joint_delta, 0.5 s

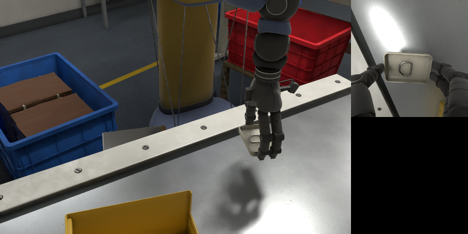R joints 96 42 -111 87 -72 5 153, 851 -335 116, 2 2 -100, 95 -31 1, 112, tips 0 -72 176, 15 62 178, -15 62 178. Torso joints 606. Camera 1416 -876 711, -72 38 -58, 46 89 0

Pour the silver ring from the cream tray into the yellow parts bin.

R493620551494593558506485t500502501i500498500m500499500 T501
